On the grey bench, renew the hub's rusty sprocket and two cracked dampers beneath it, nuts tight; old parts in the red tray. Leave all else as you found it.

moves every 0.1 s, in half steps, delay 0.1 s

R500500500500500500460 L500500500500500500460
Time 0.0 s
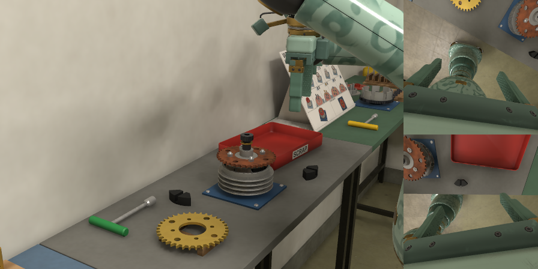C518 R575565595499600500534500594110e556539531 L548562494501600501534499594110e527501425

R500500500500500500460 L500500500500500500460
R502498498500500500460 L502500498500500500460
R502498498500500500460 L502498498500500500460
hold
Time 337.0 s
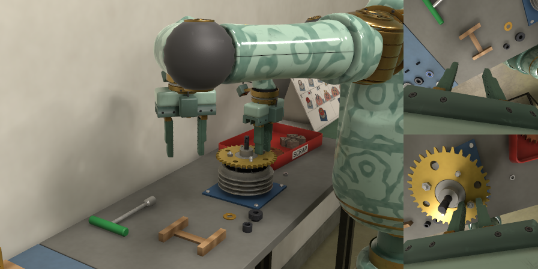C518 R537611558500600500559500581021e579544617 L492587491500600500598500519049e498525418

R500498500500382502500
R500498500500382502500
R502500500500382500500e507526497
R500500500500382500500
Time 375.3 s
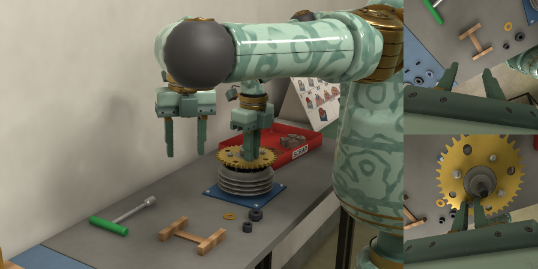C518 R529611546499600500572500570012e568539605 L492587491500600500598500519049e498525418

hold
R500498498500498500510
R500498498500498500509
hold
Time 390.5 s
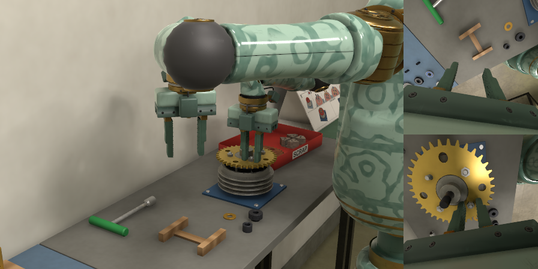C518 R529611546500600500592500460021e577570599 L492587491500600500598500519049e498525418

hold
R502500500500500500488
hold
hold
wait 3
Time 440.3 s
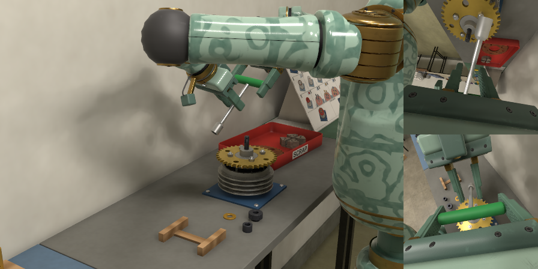C518 R524572560444570456438501579103e607545633 L521580557556570544438499579032e486526462

L486480488
L471462477
L464452470
L463454465501504504500
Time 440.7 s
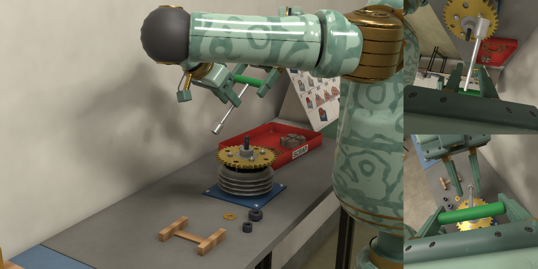C518 R524572560444570455438501579103e607545633 L519577556556570544439499579032e486524459

L461474443508524526500
R500498498506496503500 L458494414514548547500
R499498496531468509500 L459514392515562555500
R497498493558438516500 L461526384513568557500
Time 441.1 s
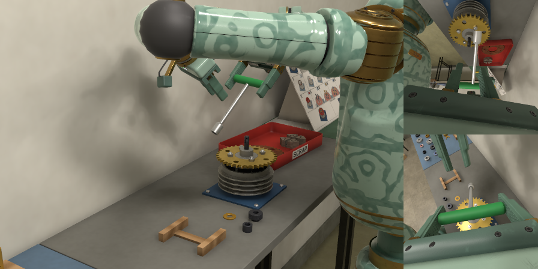C518 R524572560444570456438500578103e607545633 L509570543550577540454485588032e487521449

R493496495568422517500 L463536380509570554500
R493494495566416515500 L465538383506572552500
R493494493563412512500 L467538383502576547500
R491492492559410512500 L468538385499578544500
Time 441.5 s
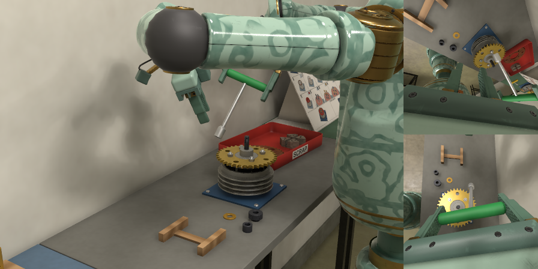C518 R522571559457583465410466528103e596537630 L501577518532591526510469595032e492523432

R489492490555406509500 L471536396493580541500
R488490490552404505500 L476530413489582539500
R488490490547402500500e441482454 L481522434486582536500
R488492490543400497500e443488450 L484516453485576532500e506498491
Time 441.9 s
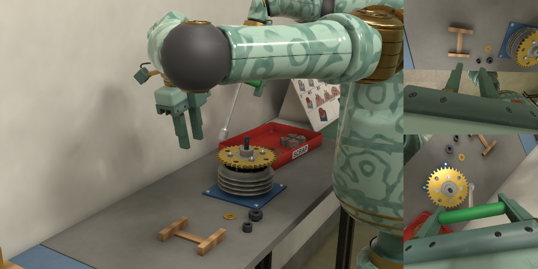C518 R520570557472593478420465451103e584530622 L494584497513599511567483572032e498526419

R488494490537398494500 L490508476489548518500
R489496490532398491500 L497502491495518507500
R491500492527396486500 L502500498
R495506495523402484500
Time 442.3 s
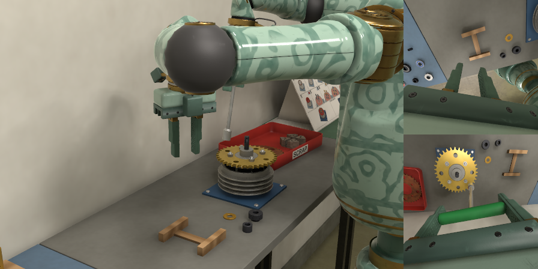C518 R518569555489599491476489403103e573527612 L492586491500600501590500543032e498526418

R498518498514438490500
R500526498505478497500
R502522500
R502514500
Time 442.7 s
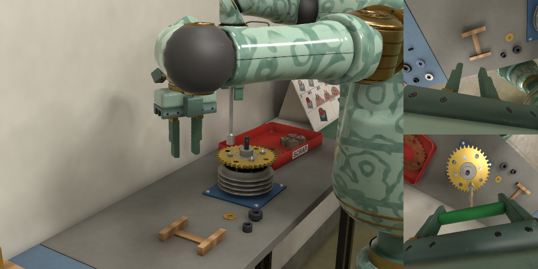C518 R517573554500600500523500403103e568529605 L492587491500600501590500543032e498526418

R502506500
hold
hold
hold
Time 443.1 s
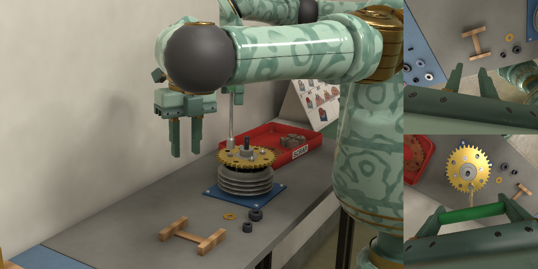C518 R517575554500600500522500403103e568531605 L492587491500600501590500544032e498526418

R500502500502498502500
R500506498
R502510498
R502510498
R502510500
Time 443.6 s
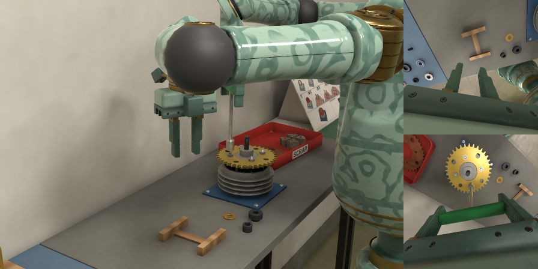C518 R517576554499600501523501403103e568532605 L492587491500600501590500544032e498526418

R500508500
R500508500
R502510500
R502510500
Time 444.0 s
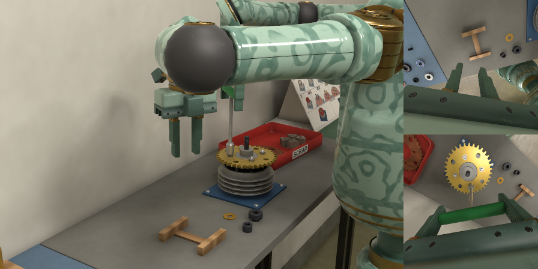C518 R517579554499600501523501403103e568534605 L492587491500600501590500544032e498526418

R500510498
hold
R502498500
hold
